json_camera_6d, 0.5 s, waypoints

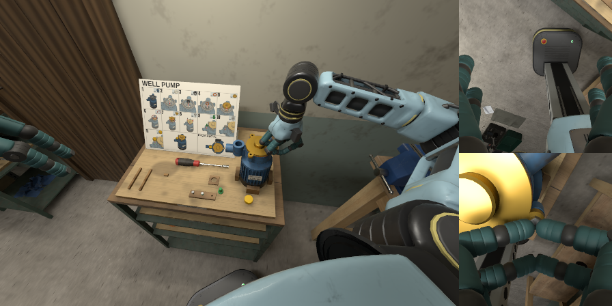R 152 -4 517, 0 66 75, 95 -23 20, 0, tips 19 -8 109, 19 8 109, -19 5 108, -19 -6 107. L -306 30 223, 0 66 75, 91 -31 27, 112, tips 19 66 131, 19 -66 131, -19 -66 131, -19 66 131. Base. Head -24 49. Camera 1393, 0 -66 -75
{"right": {"position": [0.152, -0.004, 0.517], "rotation": [-0.301, -0.719, 0.627, 0.954, -0.228, 0.197], "gripper": 0.000, "thumb": [0.019, -0.008, 0.109], "index": [0.019, 0.008, 0.109], "middle": [-0.019, 0.005, 0.108], "ring": [-0.019, -0.006, 0.107]}, "left": {"position": [-0.306, 0.030, 0.223], "rotation": [-0.411, -0.685, 0.602, 0.912, -0.309, 0.271], "gripper": 0.112, "thumb": [0.019, 0.066, 0.131], "index": [0.019, -0.066, 0.131], "middle": [-0.019, -0.066, 0.131], "ring": [-0.019, 0.066, 0.131]}, "base": [0.000, 0.000, 0.000], "head": [-0.421, 0.850]}

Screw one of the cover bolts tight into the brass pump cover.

{"right": {"position": [0.145, -0.003, 0.517], "rotation": [0.049, -0.752, 0.658, 0.999, 0.035, -0.034], "gripper": 0.000, "thumb": [0.019, -0.002, 0.104], "index": [0.019, -0.002, 0.102], "middle": [-0.019, -0.001, 0.102], "ring": [-0.019, 0.001, 0.103]}, "left": {"position": [-0.306, 0.030, 0.224], "rotation": [-0.411, -0.684, 0.603, 0.912, -0.310, 0.270], "gripper": 0.112, "thumb": [0.019, 0.066, 0.131], "index": [0.019, -0.066, 0.131], "middle": [-0.019, -0.066, 0.131], "ring": [-0.019, 0.066, 0.131]}, "base": [0.000, 0.000, 0.000], "head": [-0.421, 0.850]}
